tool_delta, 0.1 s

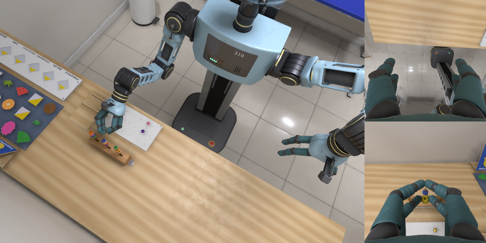R -251 869 307, -43 54 -72, -86 0 51, 0, tips 19 -7 130, 19 6 130, -19 14 131, -19 -15 131. L 387 623 148, 0 100 0, -89 0 46, 112, tips 19 66 131, 19 -66 131, -19 -66 131, -19 66 131. Base. Camera 1078, 6 93 37, 100 -6 0

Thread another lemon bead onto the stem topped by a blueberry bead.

R508500508500501500500t500502499i500497498m500494498r500506498 L500500500500500500500 B500500500
